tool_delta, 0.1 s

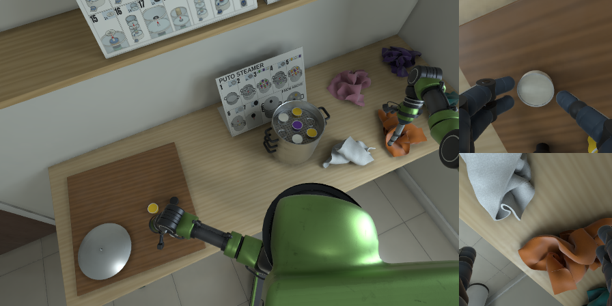R 613 950 563, 1 100 7, 21 -7 97, 126, tips 0 -75 146, 12 74 147, -12 74 147. L -276 1074 178, 8 100 -1, -99 8 8, 44, tips 0 31 145, 12 -30 146, -12 -30 147. Base. Camera 1131, -4 90 43, 100 5 0

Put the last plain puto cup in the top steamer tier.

R500500500 L501502521500499500499t500499500i500500500m500500500 B500500500
